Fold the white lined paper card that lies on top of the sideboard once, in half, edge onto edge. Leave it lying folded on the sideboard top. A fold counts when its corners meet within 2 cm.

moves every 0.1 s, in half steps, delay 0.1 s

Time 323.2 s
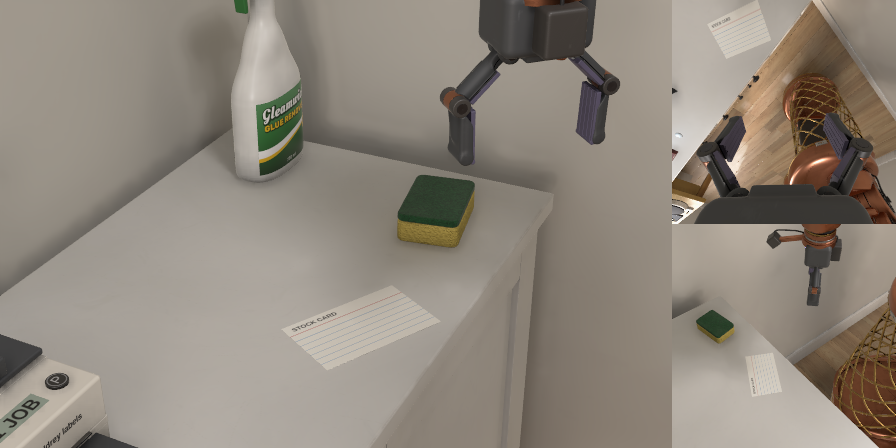C530 R538595448500600500596500529096e581501420

hold
R490500506500508500500
R473500515500518500500
R456504522500528500500
R449508526500534500500
R446512529501536502500
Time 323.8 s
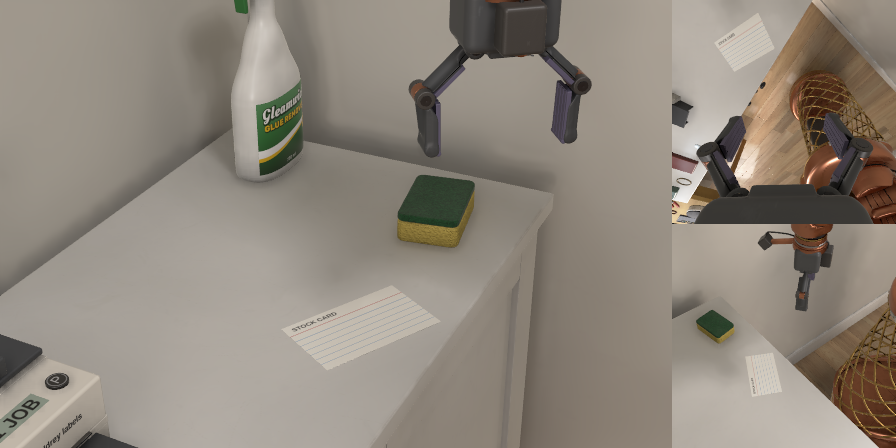C530 R529595452500600500599500511096e572504423

R447518527500538500500
R447522527500538500500
R449526526501538502500
R453536525501538502500
R456540522501538502500
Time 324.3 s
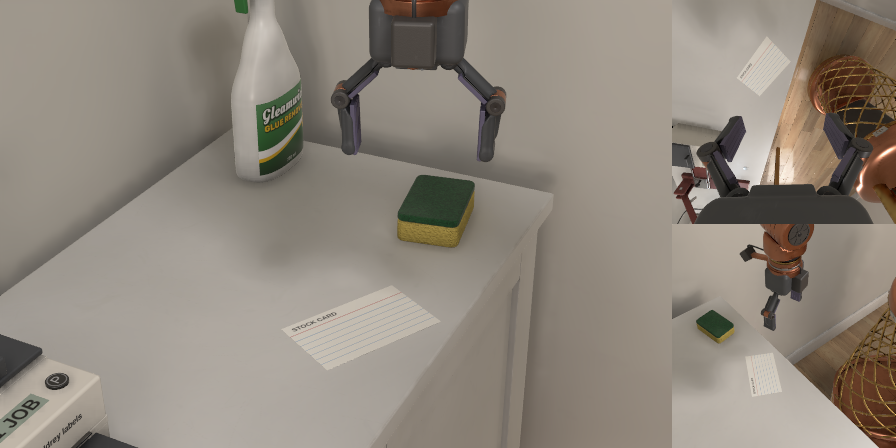C530 R516601459501600500598499478096e560511427

R462548520501538502500
R468550518501540502500
R473556515501540502500
R478560514501538502500
R484560509501538502500
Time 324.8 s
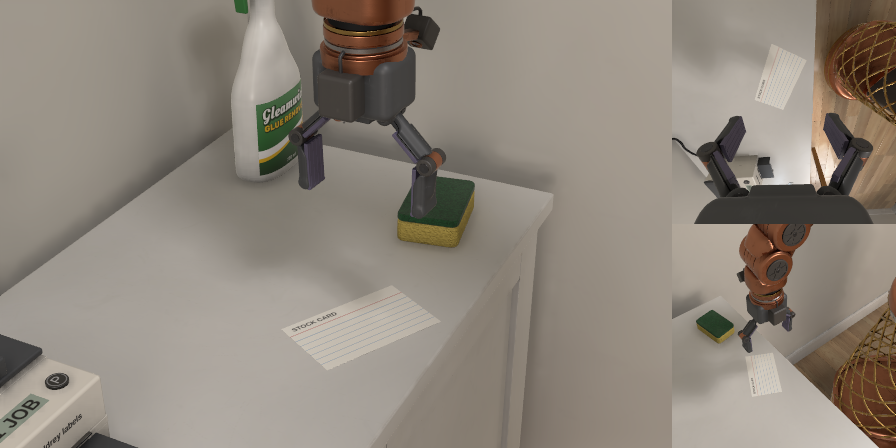C530 R506616464501600500581499442096e547524433

R490564506501538502500
R494560502501534502500
R495550504501530502500
R498538501501524502500
R501528502501518502500
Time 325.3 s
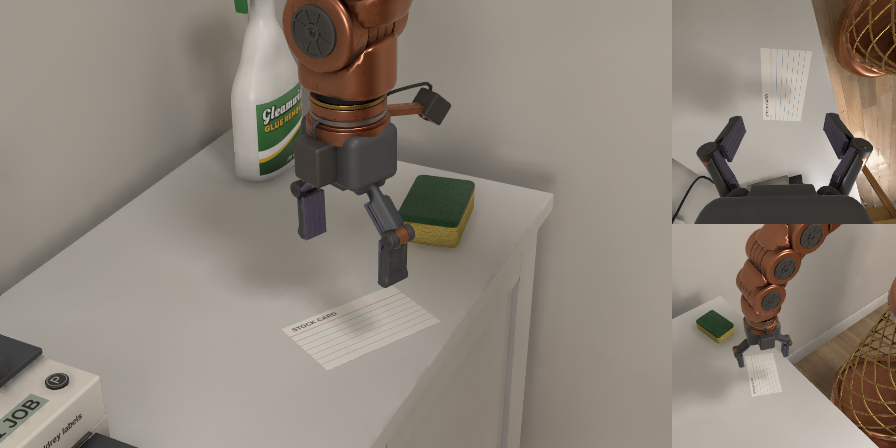C530 R504630465501600500562499421096e543533435

R500516500501510502500
R500508500500504500500
hold
hold
R500502500500500500490
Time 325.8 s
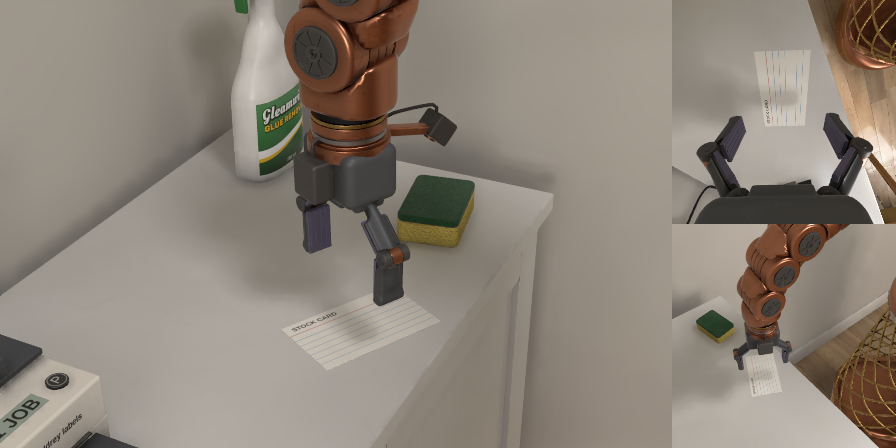C530 R504633465500600500556500417096e543535436

R505514503
R510528505
R512540505498502501500
R511546504
R507542505
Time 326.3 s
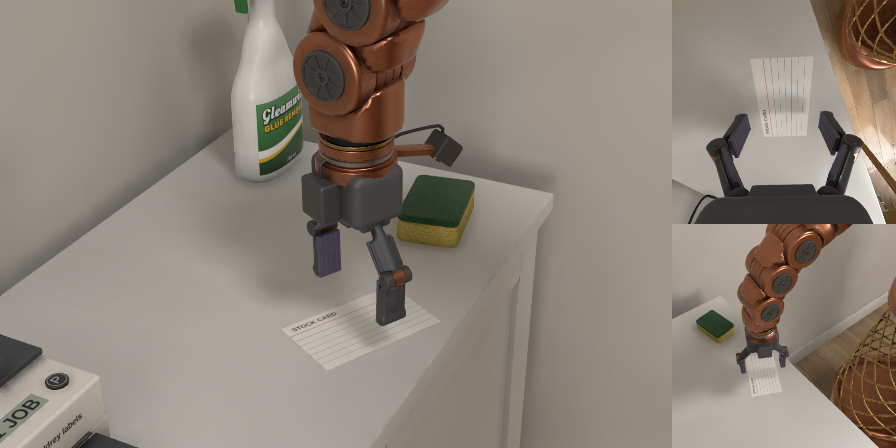C530 R506641466500600499556499417086e542540438

R503534503
R501522502
R502514499
R500510500
R500508500
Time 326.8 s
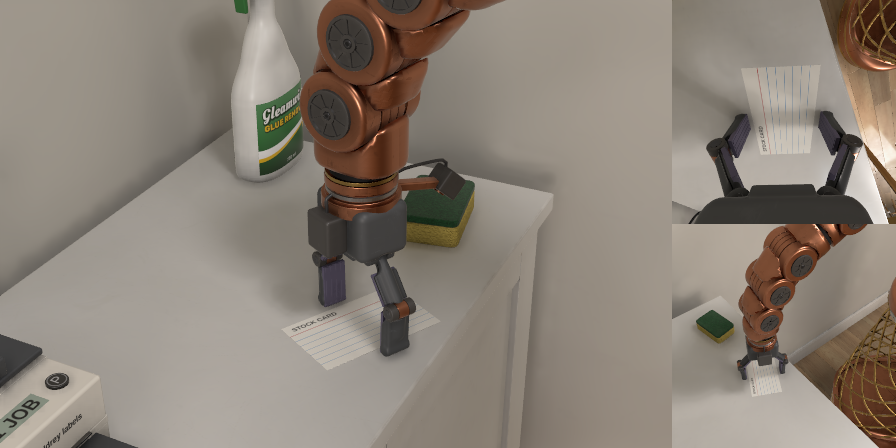C530 R506647466500600499556500417086e541544439

hold
R500506500
hold
hold
R500502500500500500493
R500500500500500500490
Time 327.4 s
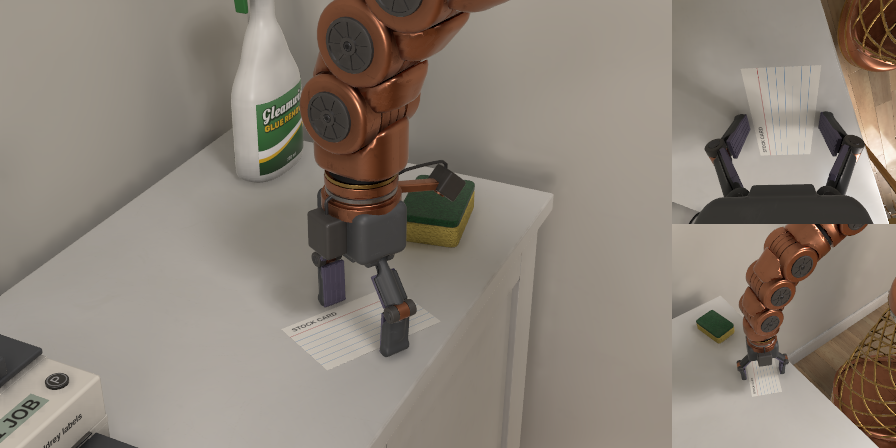C530 R506648466500600500556500417087e541544439

R500498500501500502490
R500500500500500500490
R498502501500500500488
R498502501500500500483
hold
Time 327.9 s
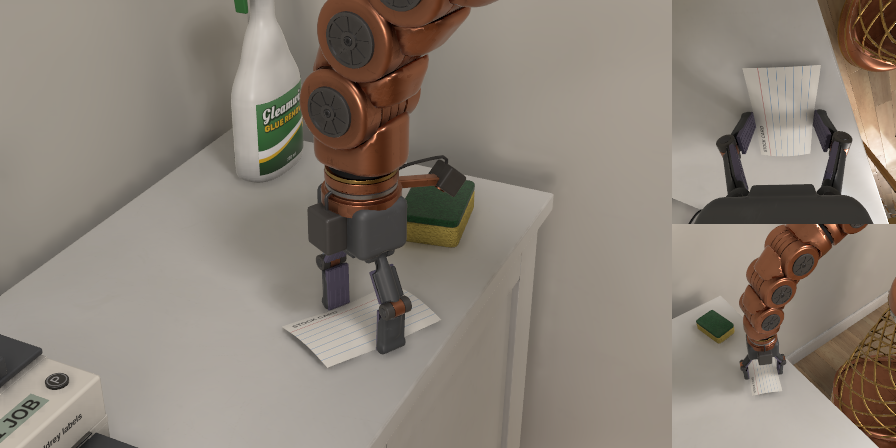C530 R507646466500600500555500417072e541543439

R500504500500500500490
R502504499500500500490
R500502500500500500490
R500500500500500500490
R502500499500500500490
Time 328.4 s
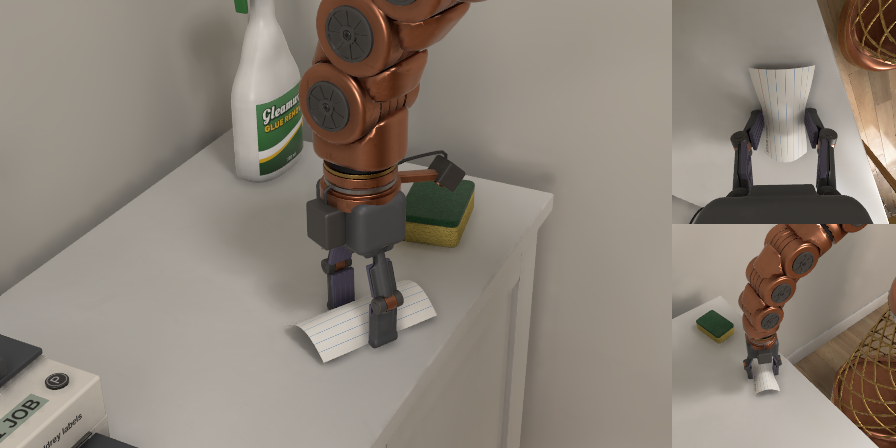C530 R506645467500600500555500417050e542542439

R502500499500500500490
R500498500500500500490
R500498500500500500490
R500498500500500500490
R500498500500500500490
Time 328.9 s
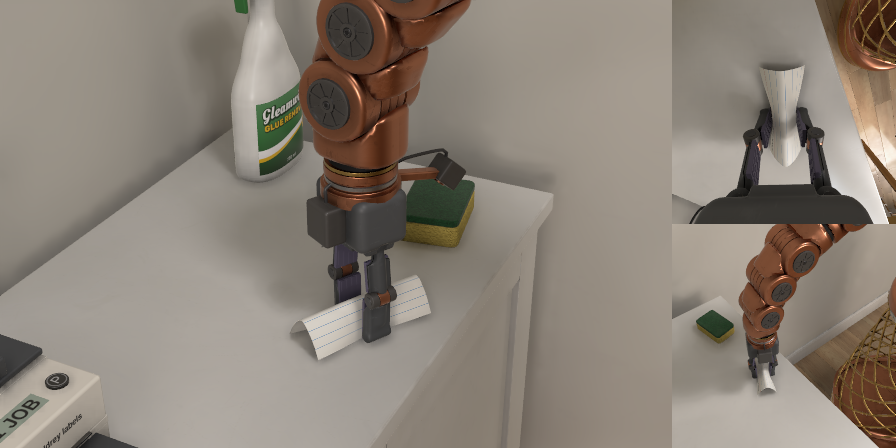C530 R506645466500600500555500417028e542542439

R500498500500500500490
R501500502500500500490
R501500502500500500531
R500498500
hold
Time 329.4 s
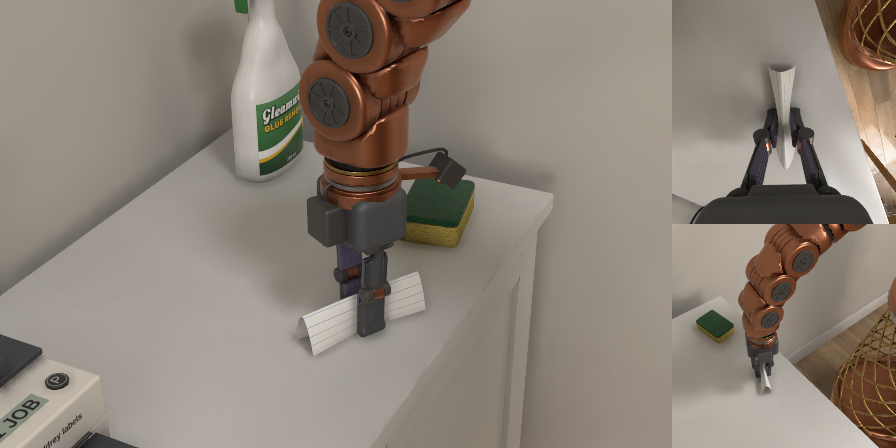C530 R506644467500600500555500417017e542542439

R500498500
R500496500
R500494500
R502492499
R502488499
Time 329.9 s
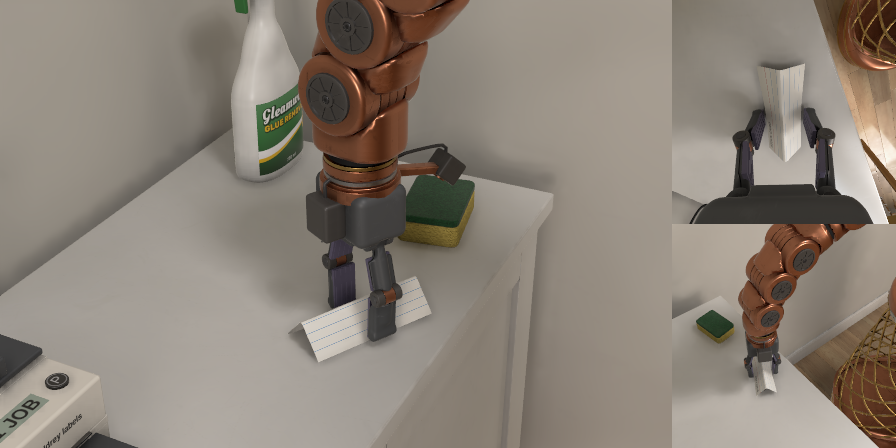C530 R506643466500600500555500417051e542541438

R500484500
R501486502
R501490502500500500460
R500494500500500500460
R500496500500500500460
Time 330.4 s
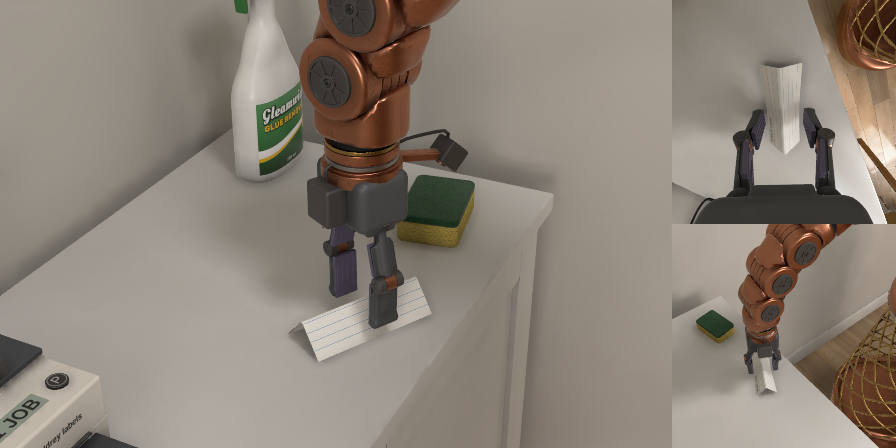C530 R507640467500600500555500417048e543539438

R500498500500500500460
R500498500500500500463
R500498500
R500496500
hold
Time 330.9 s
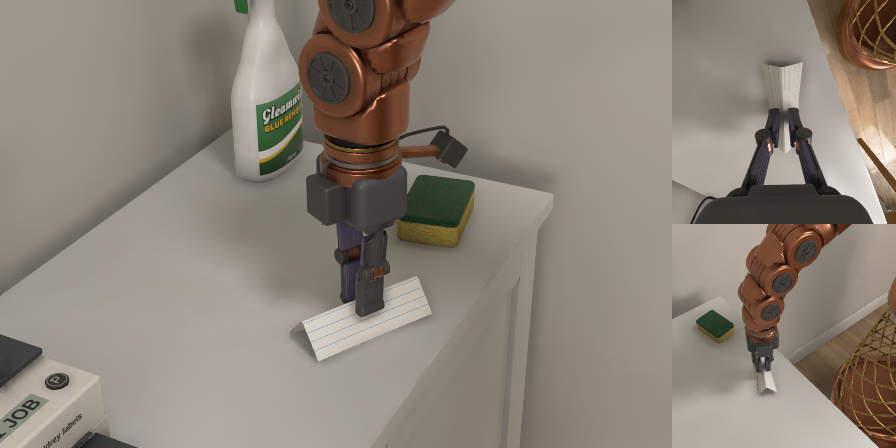C530 R506639467500600500555500417005e543538438

hold
hold
R502494499505496509500
R502488499512492516500
R503490500518490521500
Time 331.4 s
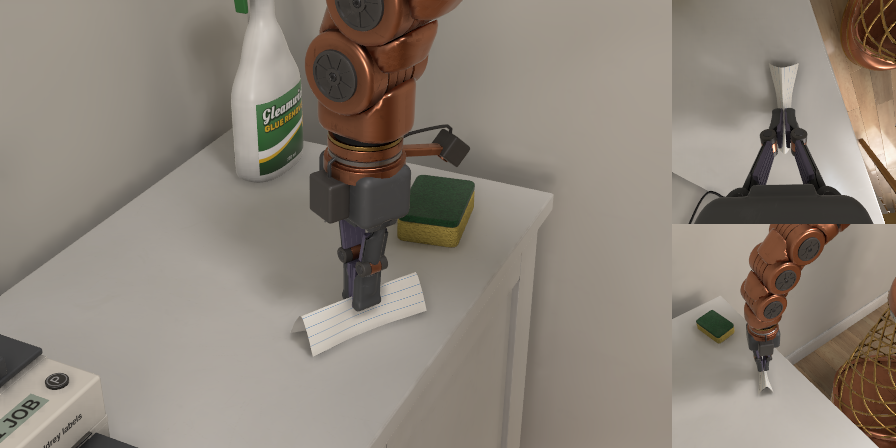C530 R507638466496600503557505418002e544537437

R503496500522488523500
R502500499524488524500
R502500499524488524500
R502500499524488524500
R503504497524488522500
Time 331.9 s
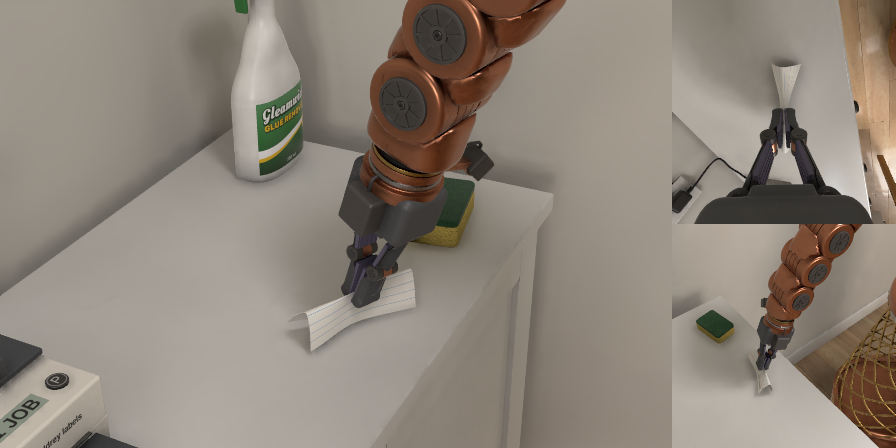C530 R507637466473594521561533428002e553531430

R502504499525490523500
R501504502525490523500
R503508500527490522500
R500508500527490522500e495530476
R500508500527490522500
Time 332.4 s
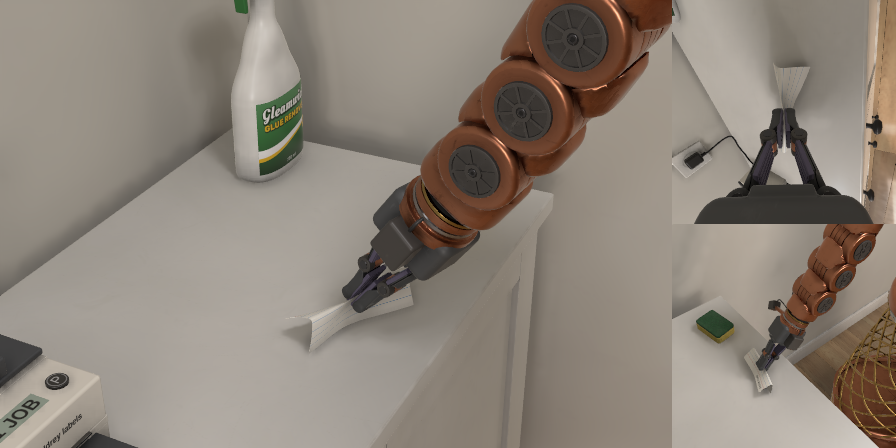C530 R507638466450577540557564448002e557535424

R502512499524492519522
R500508500516496512500
hold
hold
hold
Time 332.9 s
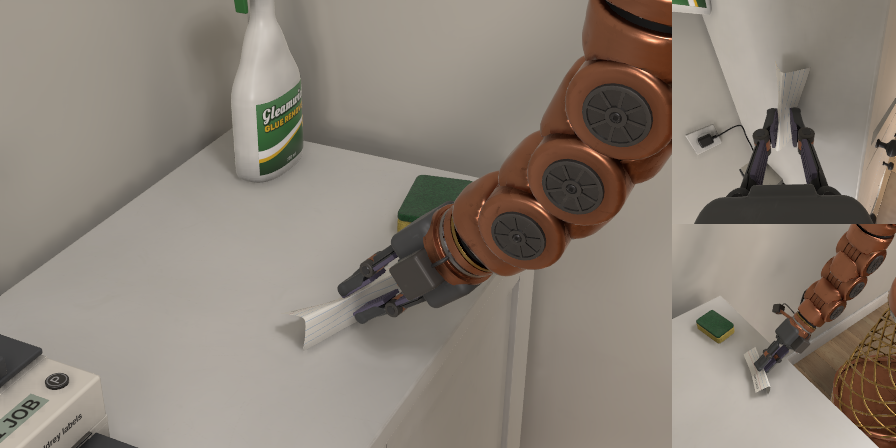C530 R507640466441567546552575458020e555541420

hold
hold
hold
hold
hold
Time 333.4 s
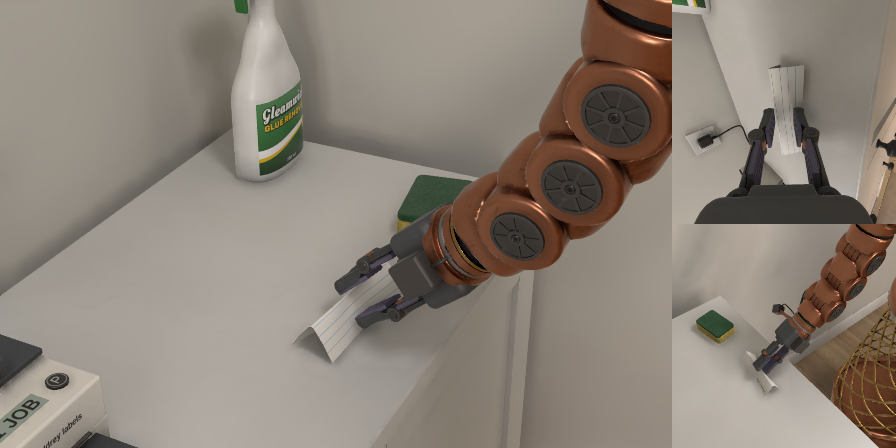C530 R507640466441567546552575458024e555541420

R509498495
R518496487
R521492482497500497500
R521488482494498490506
R518484484494490478500
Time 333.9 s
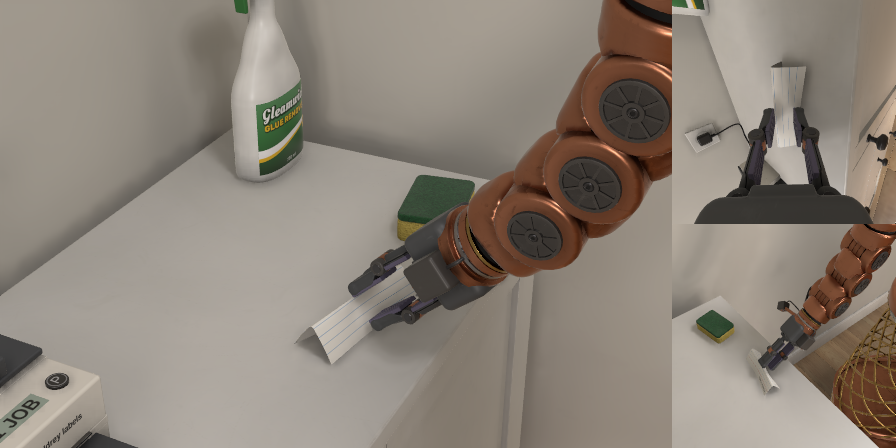C530 R511639463443568545554573457024e557539419

R512480490497478466540
R505480493499462453540
R502484499501450446540
R498488504502440445540
R495492507501434446540
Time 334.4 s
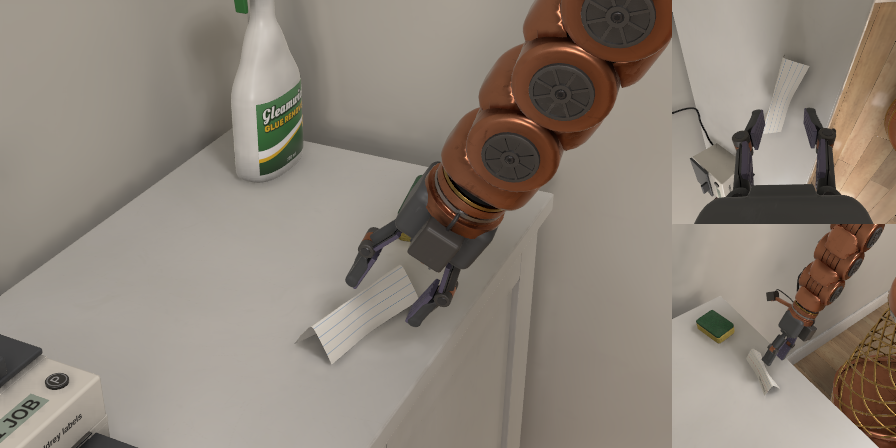C530 R513634461461587530587546480056e562528422

R494496511498432452536e496506556
R492500512496432459500
R488502508495430464500
R491506508494428466500
R491506508494432471500
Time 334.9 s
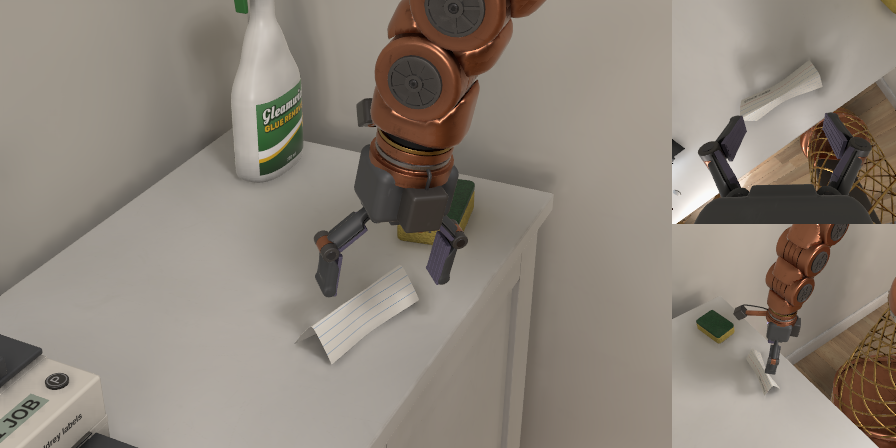C530 R511634463485598510591510540096e560530436

R494506505492440478500
R495508504494452484500
R497506503496464490500
R495502504498478494500
R498502501497488497500
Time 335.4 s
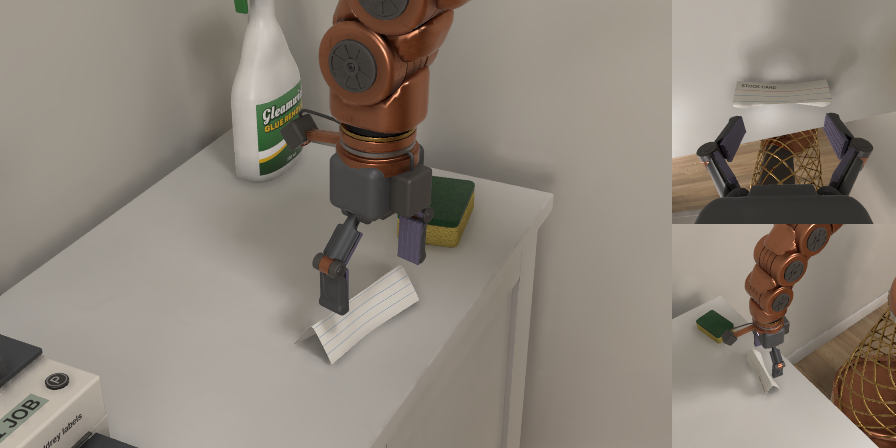C530 R509635464498600501565500576096e552537438

hold
hold
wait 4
R501500502
hold
hold
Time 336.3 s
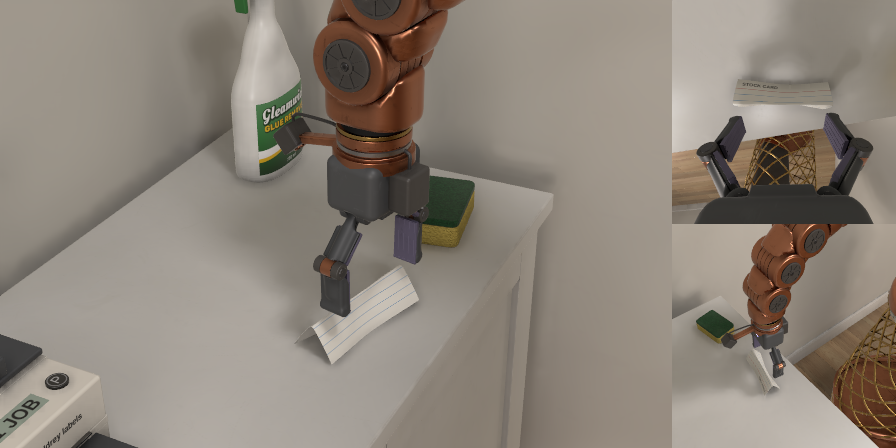C530 R509636464499600500562501578096e550538438

R500500500500502500500
R497496500500514500500
R495492497500530500500
R489490494500548500500
R488488492500560500460
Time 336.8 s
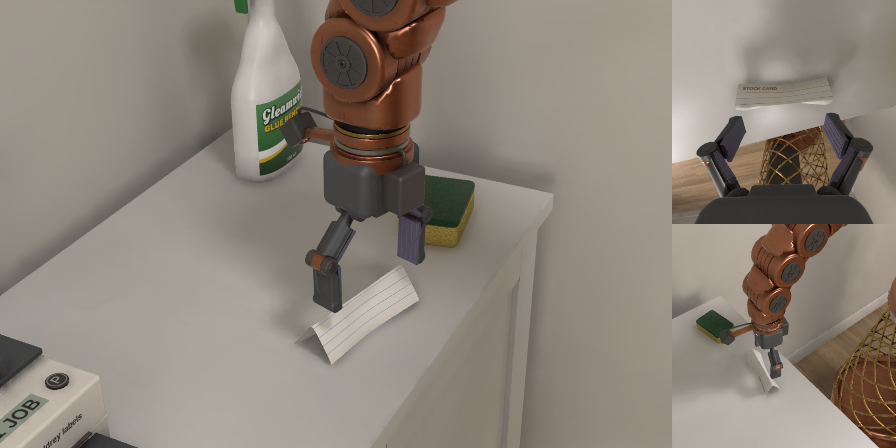C530 R508635464499600500574501567096e550538437

R485490492500564500460
R485492492500564500460
R484494490499564498460
R485496489500566500460
R484500488500566500500
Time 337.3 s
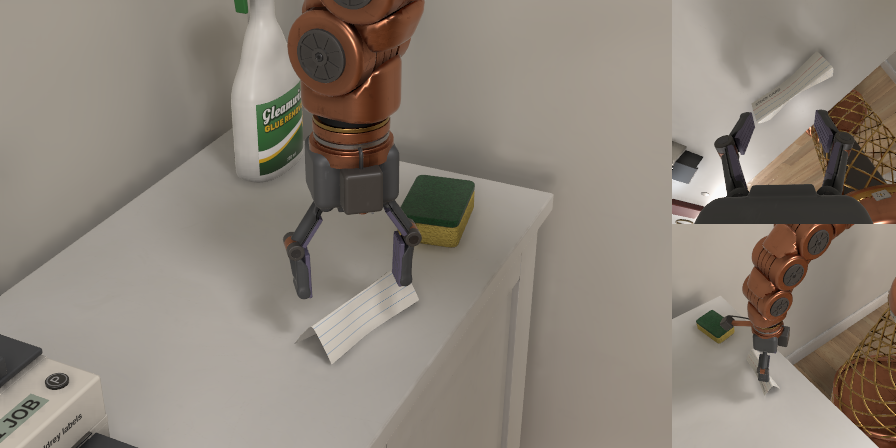C530 R504632462500600500599500513072e546537435

R484502488498564501500e491510489
R482506489498564501500e491514489
R485506489500564500500
R486506493500556500500
R489506494500544500500
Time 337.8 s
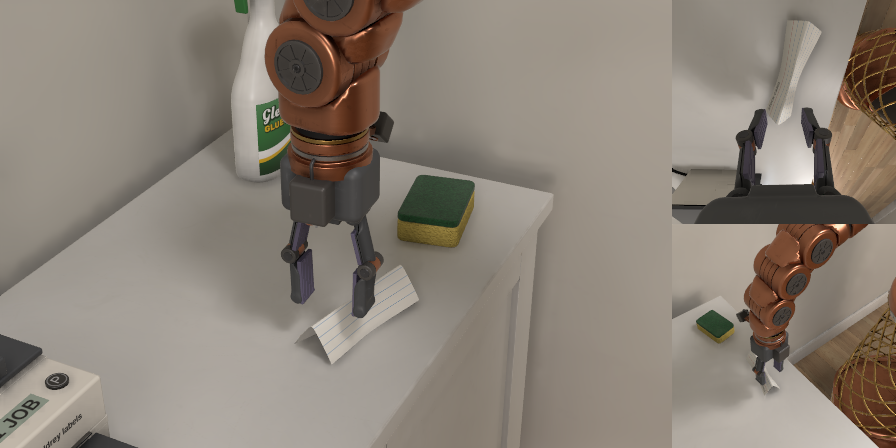C530 R500634459500600500589500454045e543539432

R493504495500532500500
R496502498500524500500
R497502500500514500500
hold
hold
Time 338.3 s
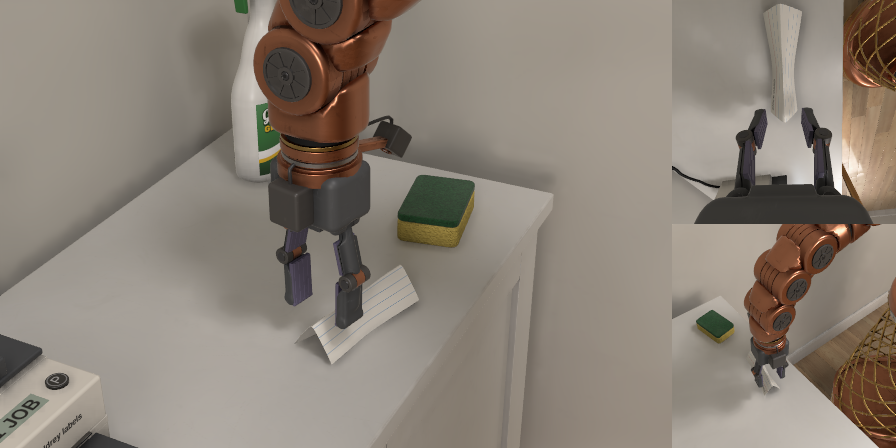C530 R498635458500600500576500435045e541540431

hold
R500510500
R499520498
R499524498
R502520499500500500460
R500512500500500500460
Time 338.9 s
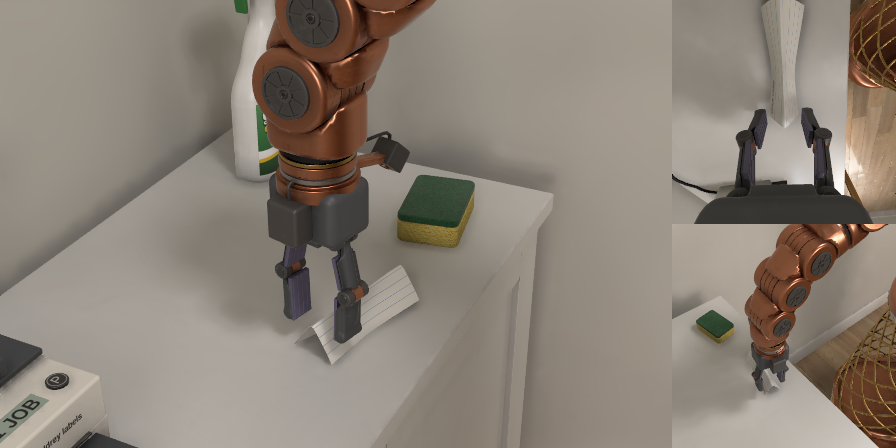C530 R498639457500600500576500435045e540542431

R500506500501500502460
R500500500501500502461
hold
hold
R500498500
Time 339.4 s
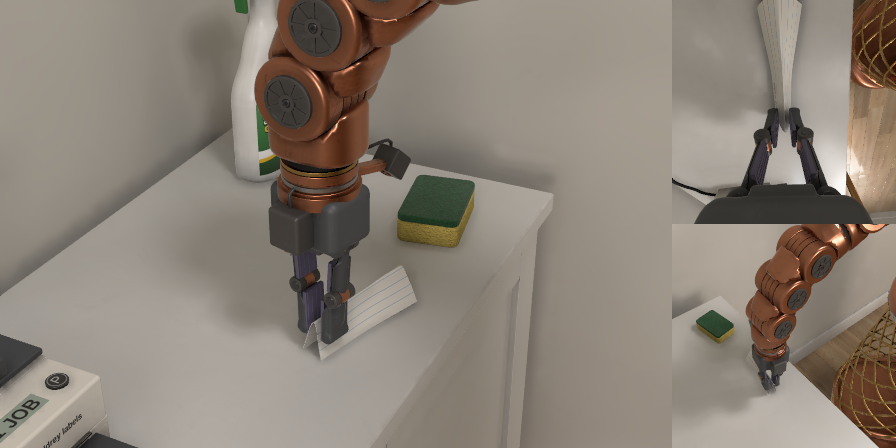C530 R498640457499600500576501435009e540543431

R500496500
R500496500
hold
R500500500500500500538
hold
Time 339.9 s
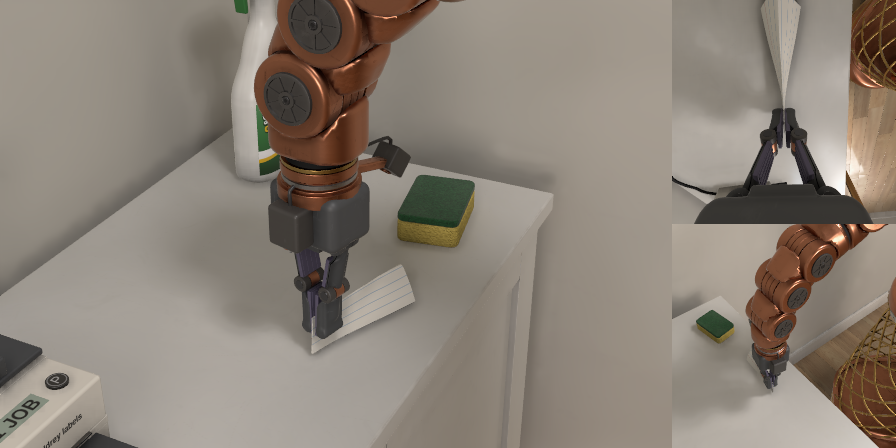C530 R498639457499600500576501435002e540542431

hold
hold
hold
hold
hold
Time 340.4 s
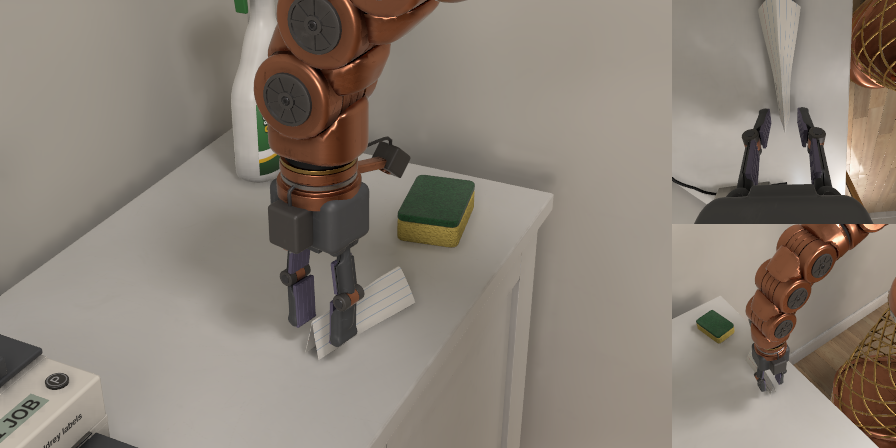C530 R498639457499600500576501435039e540543431

hold
hold
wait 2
R517500520
R535500544500498500500
R550502560
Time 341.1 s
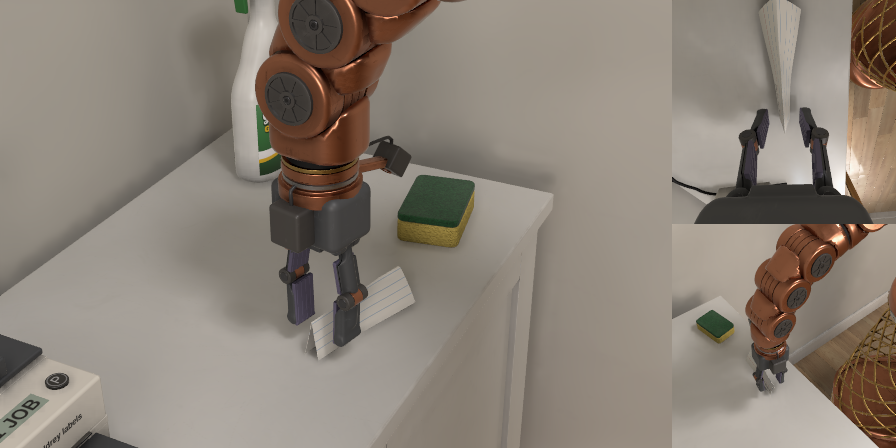C530 R499639459500600500576501435040e541542432

R554502562500498500500
R550502557
R539502548
R525502532
R516500518500500500460
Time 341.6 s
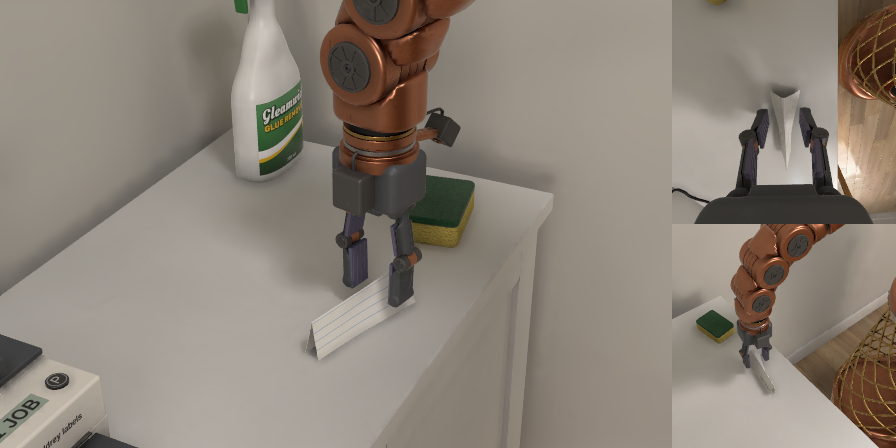C530 R512640475499600500577501436040e551544443

R507500508
R501502502
hold
R500498500
R500496500
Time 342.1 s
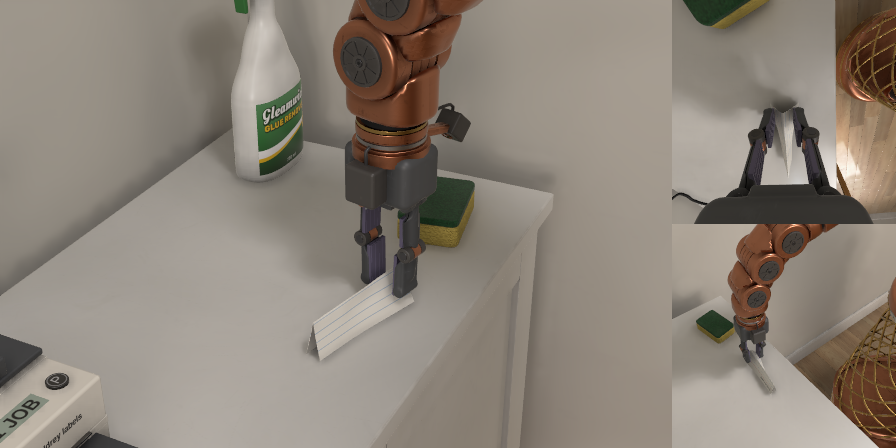C530 R513640477499600500577501436015e551544444

hold
R500498500
R500496500
hold
hold
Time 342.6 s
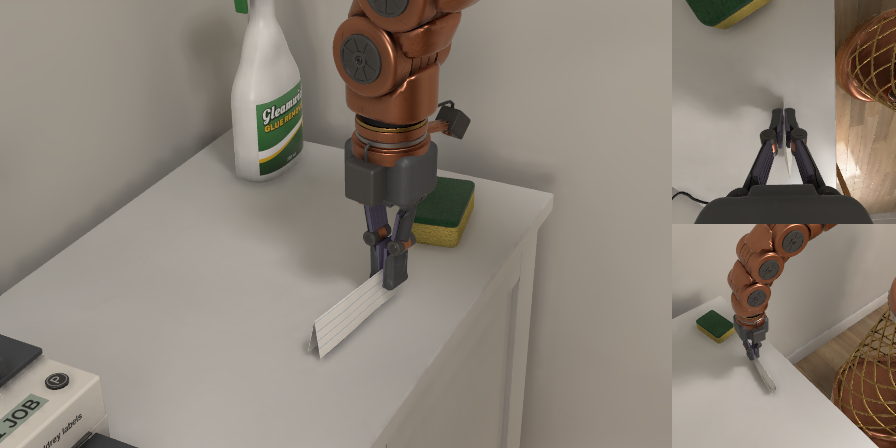C530 R513639477499600500577501436002e551543444

hold
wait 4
R502498499505500506500
R502496499513502512500e539484496
R501494502520502520500
R498494501522502526500
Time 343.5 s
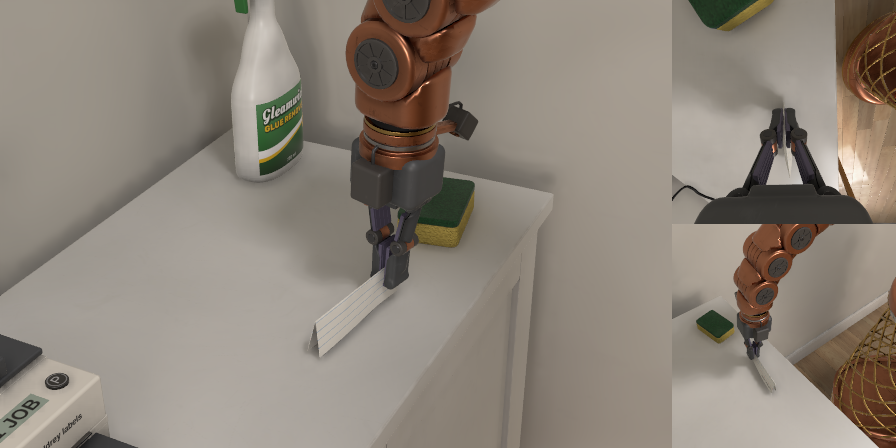C530 R513639477491599509576513436002e558540443

R500494500522502526500
R499494498522502529500e544478496
R502500499518502524500
R503502500514500519500
R501502502512500516500
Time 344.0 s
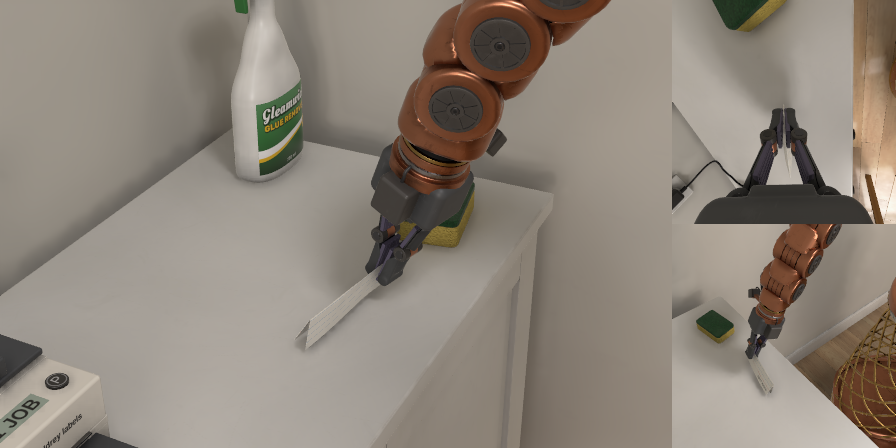C530 R512638476472592527569538439002e566535442

R501502502510502515500
R502504499509502513500
R501504502510500512500
R501506502510500512500
R501506502510502512500
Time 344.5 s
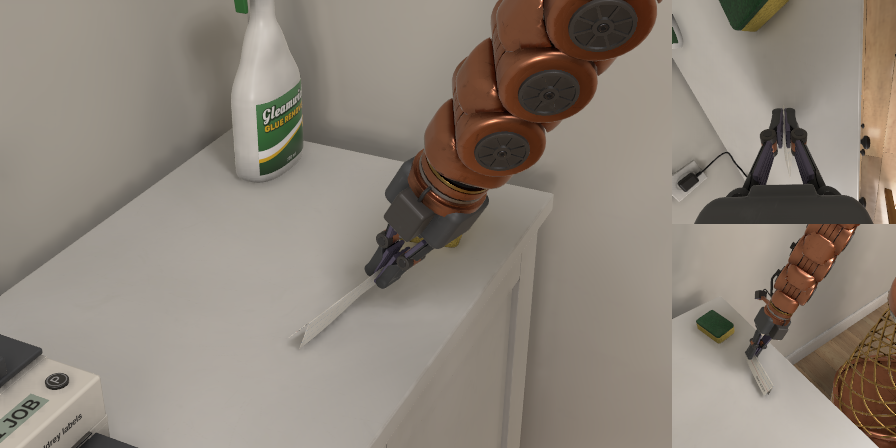C530 R513639476462585536564552443002e561533434

R503504503509502513500
R503506503512500514500e475528453
R503508503513500515522
R500504503510500512500
R500500503505500506500
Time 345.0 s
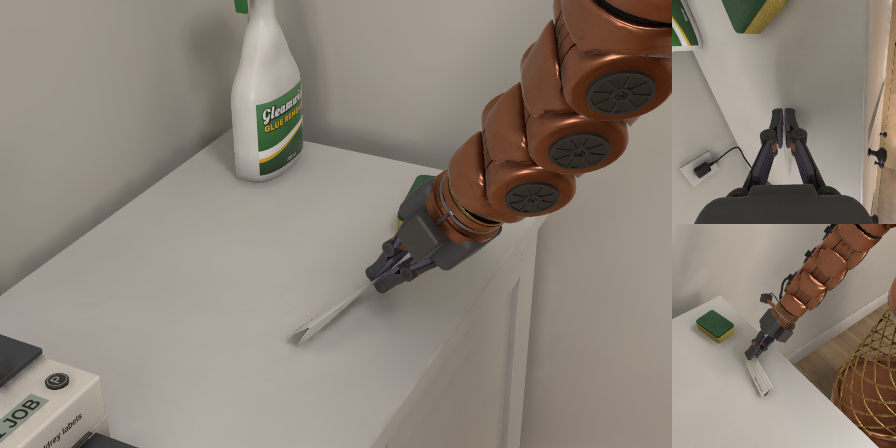C530 R513641477452576544556565449004e553540420

R500500500
hold
hold
hold
hold
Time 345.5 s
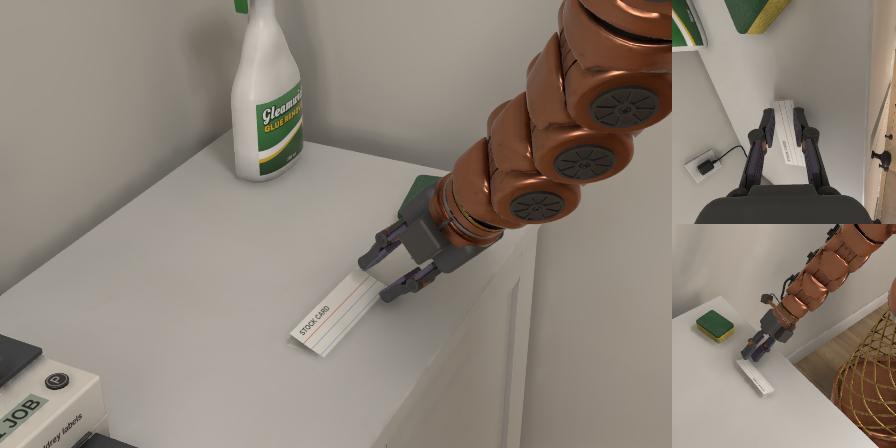C530 R513640477451574545554567450024e552542418

R509498492
R517496486
R524490479e505494472
R524482476e508486467
R520466472e516470470
R515454468500500500540e525454471
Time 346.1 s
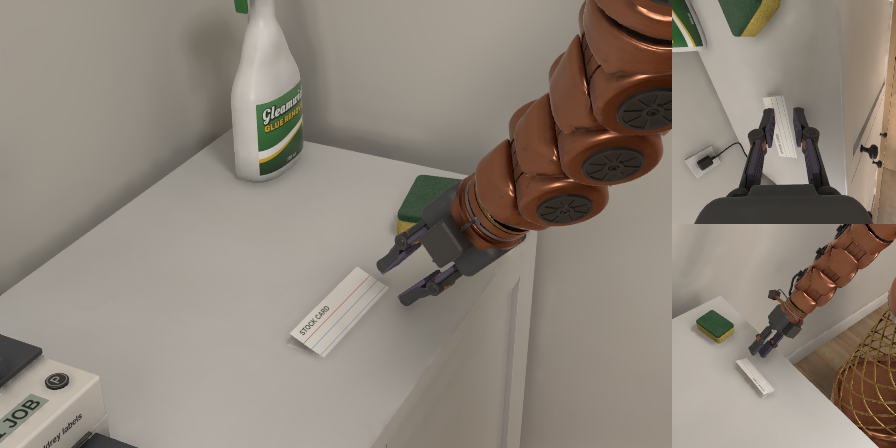C530 R517638473451574545554567450024e553540412

R508442467500500500540
R499436469500500500540
R496438471500500500540
R496450477500500500540
R494462484500500500540
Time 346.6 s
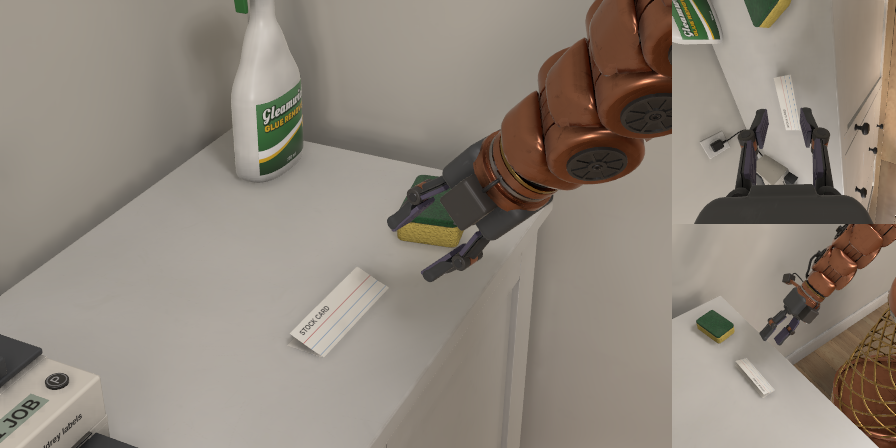C530 R520624464451574546554567450046e561526404

R495474491499500498540
R496488495498500501532
R499494498
R500498500500500500500
hold
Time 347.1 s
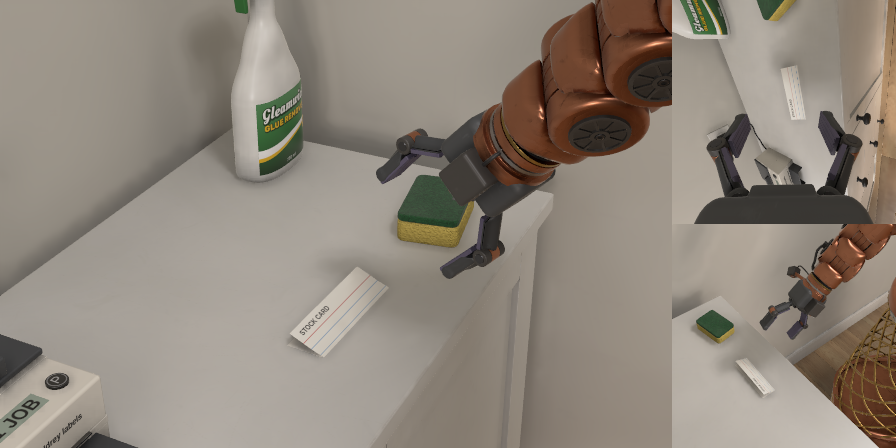C530 R519618462450574546554567449094e565521403

hold
hold
hold
hold
hold
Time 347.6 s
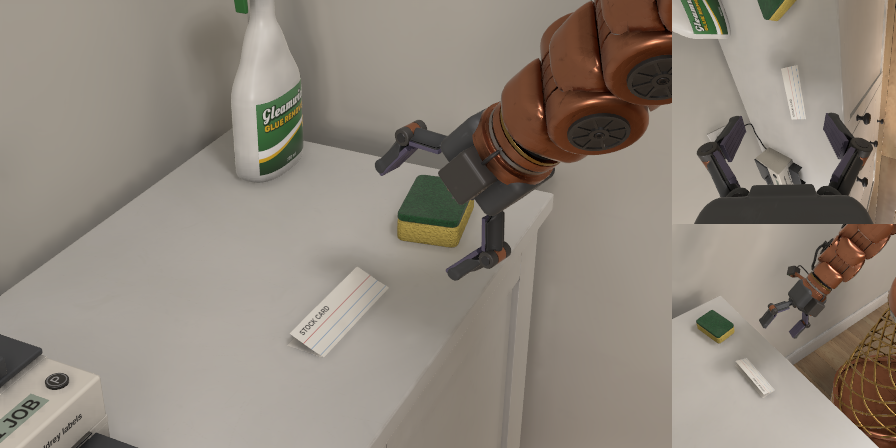C530 R519618462451574546554567449096e565521403

hold
hold
hold
